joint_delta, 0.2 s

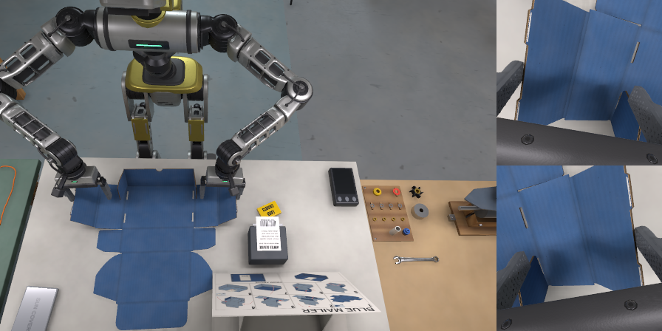R joints 65 50 -77 104 67 -75 54, 474 -198 91, 22 11 -97, 0 -99 -12, 110. L joints 70 54 -84 105 70 -71 54, 470 219 90, 22 -11 -97, 2 -99 11, 110. Torso joints 439. Base. Camera 937 195 1176, -47 10 -88, 4 100 9

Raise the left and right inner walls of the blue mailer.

R529471525504548463517499 L527475527507547466515500
